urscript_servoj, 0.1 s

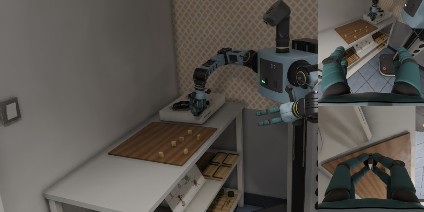R joints 28 88 -39 131 73 -78 -69, 379 -338 100, 16 -6 -99, -38 92 -11, 7, tips 19 -13 130, 19 11 131, -19 10 130, -19 -13 131. L joints 0 68 31 82 -46 116 -165, 360 421 303, 5 -90 -42, -100 -5 -2, 112, tips 19 66 131, 19 -66 131, -19 -66 131, -19 66 131. Torso joints 685. Base. Camera 1090 1534 775, -24 -92 -30, -96 28 -9
servoj([0.4869, 1.5402, -0.6799, 2.2894, 1.2705, -1.3658, -1.2035]) # right
rq_move(239) # right
set_thumb([0.019, -0.013, 0.130]) # right
set_index([0.019, 0.011, 0.131]) # right
set_middle([-0.019, 0.010, 0.130]) # right
set_ring([-0.019, -0.013, 0.131]) # right
servoj([-0.0080, 1.1848, 0.5489, 1.4267, -0.8094, 2.0166, -2.8730]) # left
rq_move(0) # left
set_thumb([0.019, 0.066, 0.131]) # left
set_index([0.019, -0.066, 0.131]) # left
set_middle([-0.019, -0.066, 0.131]) # left
set_ring([-0.019, 0.066, 0.131]) # left
set_torso([0.685])
set_base([0.000, 0.000, 0.0000])

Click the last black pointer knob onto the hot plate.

servoj([0.4778, 1.8502, -0.7443, 2.3076, 1.2486, -1.0773, -1.0767]) # right
rq_move(255) # right
set_thumb([0.019, -0.002, 0.126]) # right
set_index([0.019, -0.007, 0.122]) # right
set_middle([-0.019, -0.007, 0.122]) # right
set_ring([-0.019, 0.005, 0.122]) # right
servoj([-0.0063, 1.1865, 0.5455, 1.4255, -0.8096, 2.0155, -2.8742]) # left
set_base([0.000, 0.000, -0.0002])
